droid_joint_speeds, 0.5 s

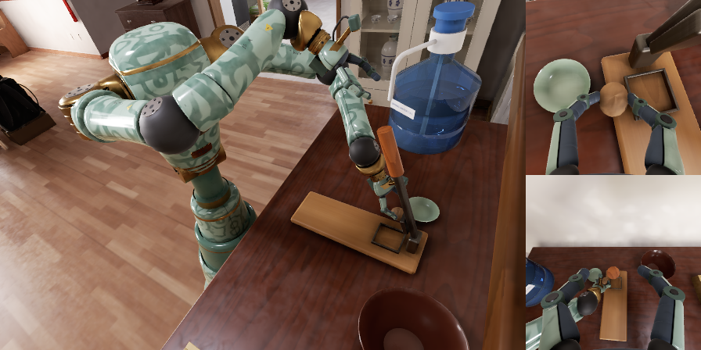R joints 99 -12 -71 82 44 -88 154, 420 210 415, 73 32 -61, 41 -91 2, 49, tips 0 -30 97, 0 30 97. L joints 54 59 -81 91 -148 40 -30, 473 292 62, 63 4 -78, 5 -100 -1, 23, tips 0 18 96, 0 -17 96. Torso joints 438. Camera 690 -158 659, -65 34 -68, 59 79 -17

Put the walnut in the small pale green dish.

[0.00, 0.00, 0.00, 0.01, 0.00, 0.00, 0.00, 0.41, 0.000, 0.000, 0.000, 0.000, 0.000, 0.000, 0.18, -0.08, -0.03, -0.55, 0.73, 0.09, -0.51, 0.90, 0.000, 0.000, 0.000, 0.000, 0.000, 0.000, 0.000]
